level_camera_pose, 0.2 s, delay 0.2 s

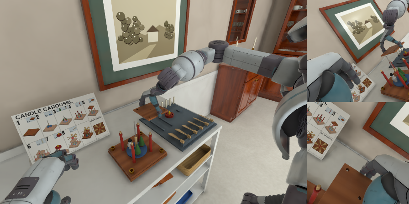R -28 451 744, -2 100 2, -65 -2 76, 119, tips 22 -25 145, 30 139 149, 6 139 151. L -234 369 243, -6 86 51, 9 51 -85, 62, tips 22 -17 153, 30 -99 154, 6 -99 154. Camera 664, -1 47 88, 100 2 0
R493613436498600502435498576119t500500500i500500500m500500500 L442592311494586551509551415062t500500500i500500500m500500500

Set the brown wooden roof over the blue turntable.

R482600416498600502435497576119t499507502i499490504m500494501 L442592311493586551509551415062
